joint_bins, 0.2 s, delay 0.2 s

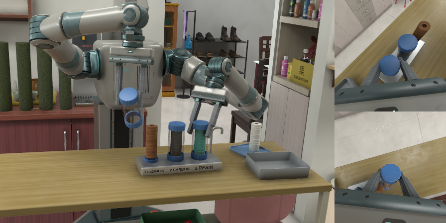R joints 117 27 -98 78 -78 98 -98, 702 -197 275, 16 -10 -98, -54 -84 0, 58. L joints 66 31 -45 113 -110 93 15, 645 77 134, 36 -45 -82, -78 -62 0, 58. Torso joints 628. Camera 1900 -567 607, -89 37 -28, 37 93 4

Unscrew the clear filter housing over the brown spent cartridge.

125 150 123 155 104 110 120 96 128 128 128 128 128 128 128 108 127
